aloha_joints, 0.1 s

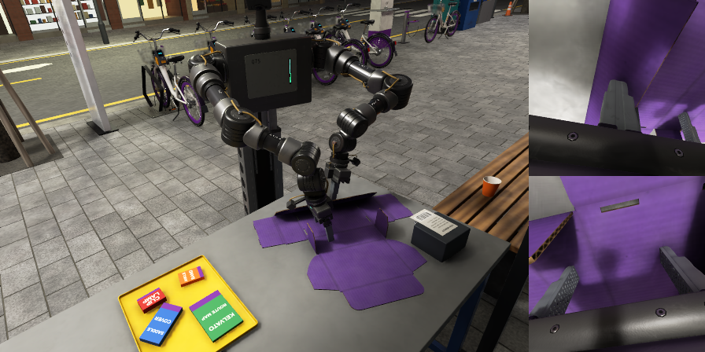R joints 74 1 -101 51 -61 1 56, 596 -18 17, 2 22 -97, -100 9 0, 99. L joints 75 21 -100 100 -63 -20 69, 490 78 53, 13 -22 -97, 99 -6 14, 0. Torso joints 775. Base. Camera 1381 -476 747, -82 27 -50, 35 94 -7
[1.314, 0.366, -1.742, 1.746, -1.091, -0.351, 1.212, 0.00, 1.292, 0.017, -1.755, 0.895, -1.063, 0.026, 0.974, 0.90, 0.775, 0.000, 0.000, 0.000]

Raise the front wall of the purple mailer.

[1.337, 0.386, -1.755, 1.932, -1.145, -0.404, 1.377, 0.00, 1.278, 0.010, -1.764, 0.876, -1.048, 0.030, 0.960, 0.91, 0.773, 0.000, 0.000, 0.000]
